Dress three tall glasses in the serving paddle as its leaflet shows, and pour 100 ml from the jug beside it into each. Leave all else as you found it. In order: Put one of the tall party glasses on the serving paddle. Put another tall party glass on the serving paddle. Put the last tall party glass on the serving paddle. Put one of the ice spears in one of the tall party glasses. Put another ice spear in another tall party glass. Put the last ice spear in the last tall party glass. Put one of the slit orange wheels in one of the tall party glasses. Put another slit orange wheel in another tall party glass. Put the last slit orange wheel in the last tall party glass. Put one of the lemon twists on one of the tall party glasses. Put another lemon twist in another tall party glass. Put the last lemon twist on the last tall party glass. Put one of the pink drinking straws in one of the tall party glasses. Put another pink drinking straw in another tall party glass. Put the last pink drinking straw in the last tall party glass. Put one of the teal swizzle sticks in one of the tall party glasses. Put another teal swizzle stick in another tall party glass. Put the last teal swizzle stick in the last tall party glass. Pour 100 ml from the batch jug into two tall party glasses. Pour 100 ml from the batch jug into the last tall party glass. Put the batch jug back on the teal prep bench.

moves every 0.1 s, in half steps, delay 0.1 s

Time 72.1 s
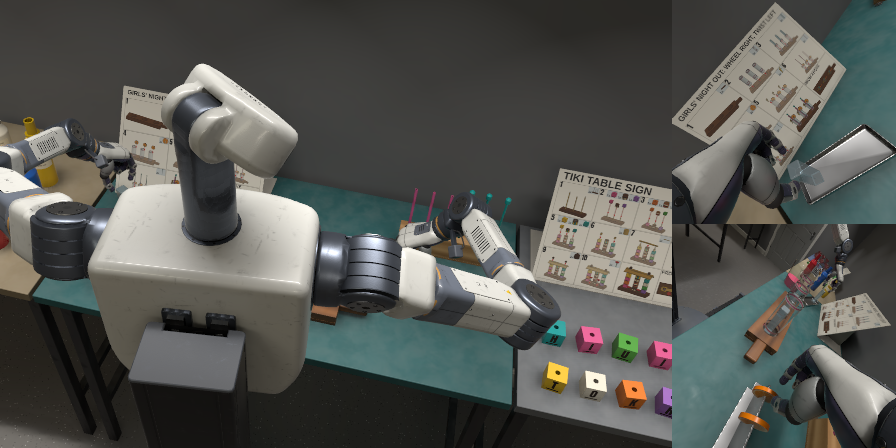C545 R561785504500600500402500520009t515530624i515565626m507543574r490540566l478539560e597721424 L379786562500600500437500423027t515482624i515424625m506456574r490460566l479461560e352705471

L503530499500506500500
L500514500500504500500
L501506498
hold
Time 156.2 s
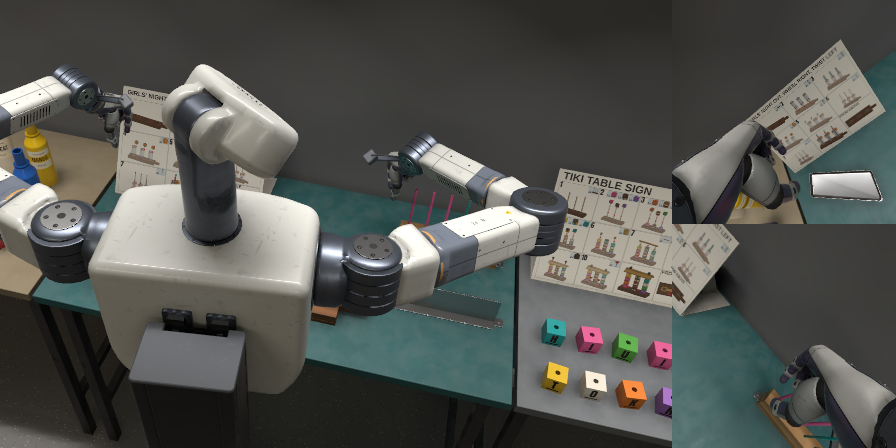C545 R553757542499600499488501599013t515527624i515567625m506544574r490540566l479539559e598689449 L388741555500600500477500403027t515482624i515424626m507456574r490460566l479461559e340682461

R571500555503484499500e487496523
R547512535e488502521
R521514517500496500500
R509510505500498500500
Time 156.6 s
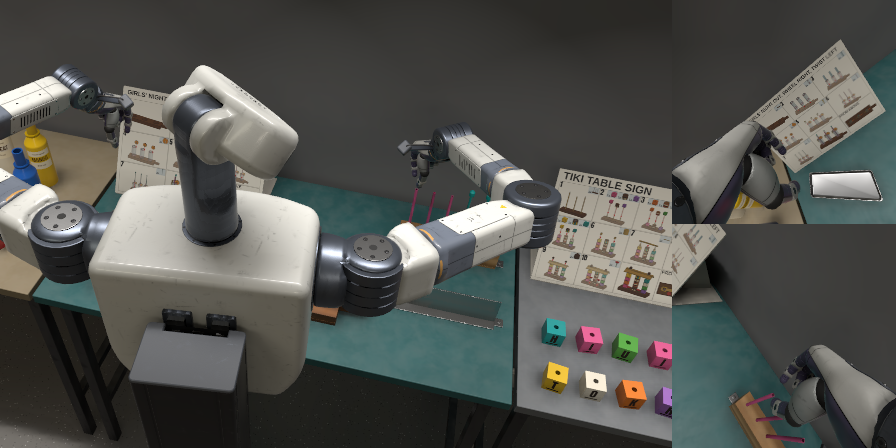C545 R567757553499600500478500598013t515527624i515567625m506544574r490540566l479539559e596689453 L388741555500600500477500403027t515482624i515424626m507456574r490460566l479461559e340683461

R502502501
hold
hold
hold
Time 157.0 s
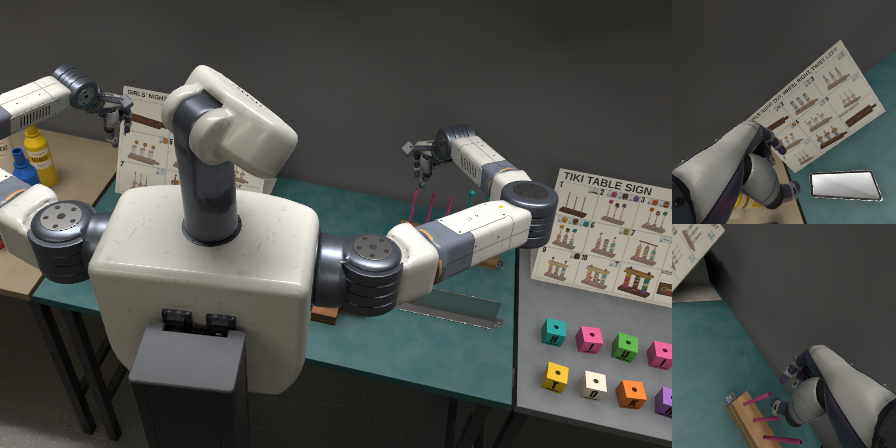C545 R568758554499600500477500597013t515527624i515567625m506544574r490540566l479539559e595689454 L388741555500600500477500403027t515482624i515424626m507456574r490460566l479461559e340682461

hold
hold
R498514499
R498528499
R497538501
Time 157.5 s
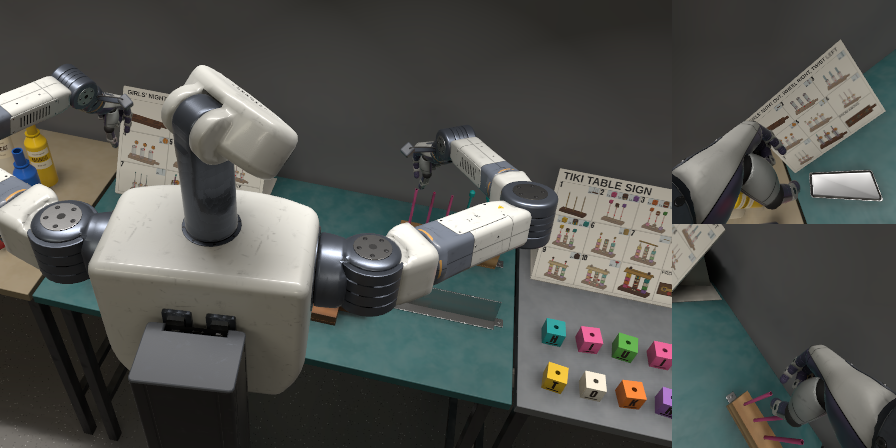C545 R568760554499600500478500597013t515527624i515567625m506544574r490540566l479539559e595690454 L388741555500600500477500403027t515482624i515424626m507456574r490460566l479461559e340682461

R499536502
R499532502
R498528499
R498516499
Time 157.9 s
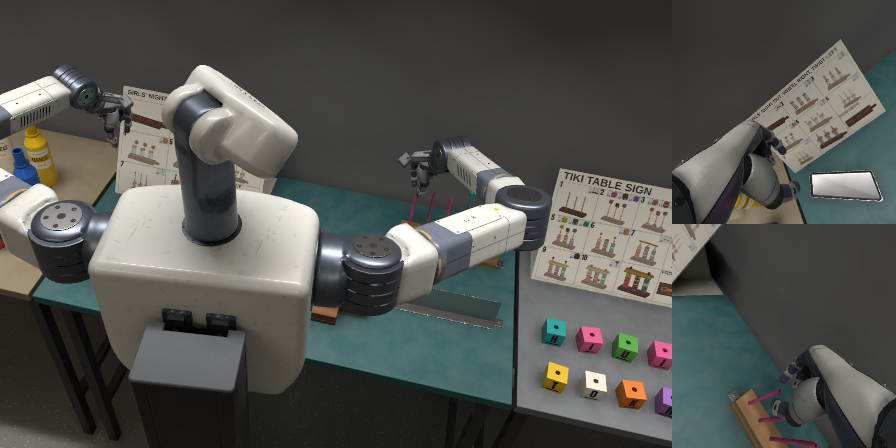C545 R568767554499600500477500597013t515527624i515567625m506544574r490540566l479539559e594693455 L388741555500600500477500403027t515482624i515424626m507456574r490460566l479461559e340683461

hold
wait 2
Rt500505500i500495500
hold
Ri500495500
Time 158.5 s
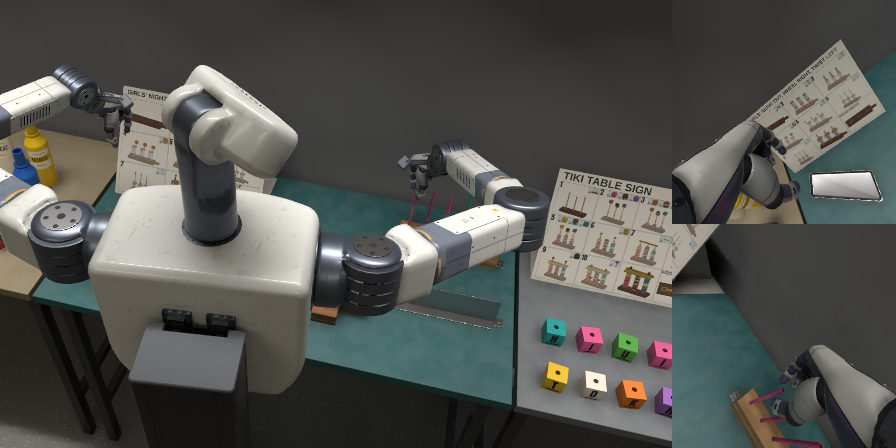C545 R567768554499600500477500597012t515528624i515566626m506544574r490540566l479539559e594694455 L388741555500600500477500403027t515482624i515424626m507456574r490460566l479461559e340683461

Rt500504500i501494500
Rt500504500i501495500
Rt500504500i501494500
Rt499504500i500494500
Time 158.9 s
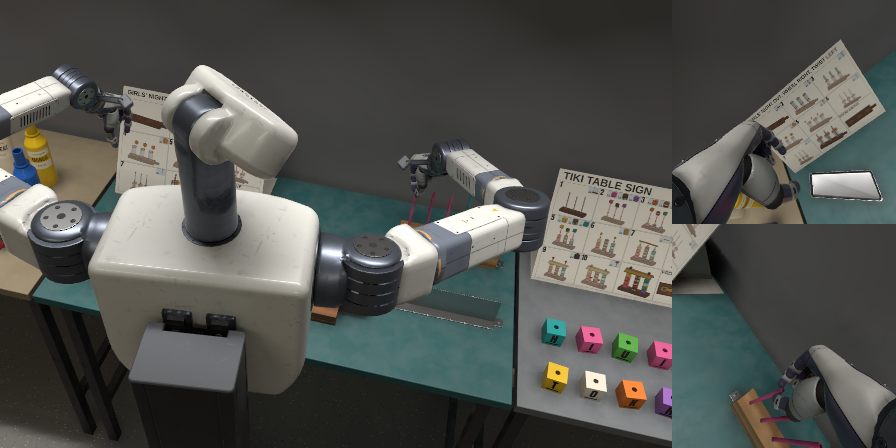C545 R567768554499600500477500597002t515534624i516558626m506544574r490540566l479539559e594694455 L388741555500600500477500403027t515482624i515424626m507456574r490460566l479461559e340683461

Rt499504500i500494500
Rt500501500
Rt501505498i501494497m500499499
Rt501508497i501492497m500500497r500500497l501500497
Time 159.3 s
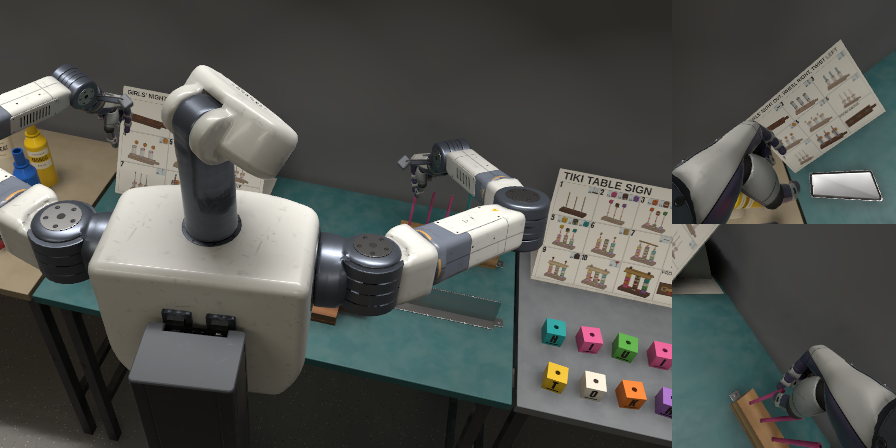C545 R567768554499600500477500597000t515535625i516554626m506544574r490540566l479539559e594694455 L388741555500600500477500403027t515482624i515424626m507456574r490460566l479461559e340682461

Ri501494497
R500488500t501509498i501492498m500500497r500500497
R500466500m500500497r500500497l501500497
R500440500m500500497
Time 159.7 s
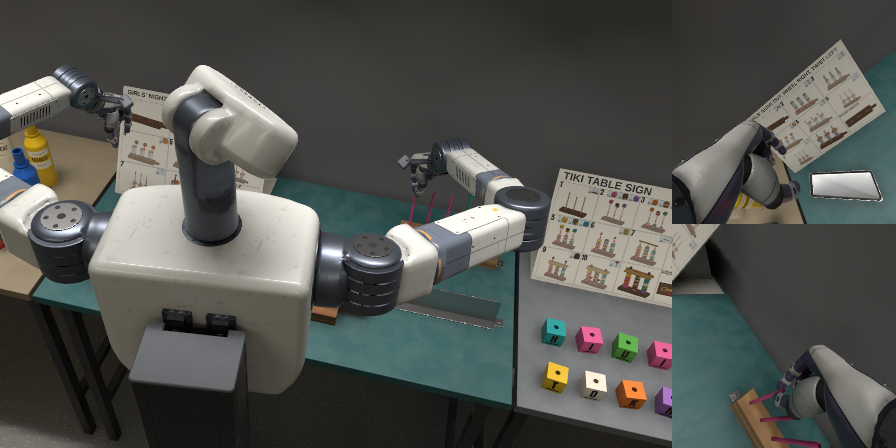C545 R567768554499600500477500597000t515537624i516554626m506544571r490540563l479539557e594694455 L388741555500600500477500403027t515482624i515424626m507456574r490460566l479461559e340683461

R500420500
R498410499m500500497r500501497l500501498e511462489
R492408499e508456495
R472418496e505464493 Le499498502
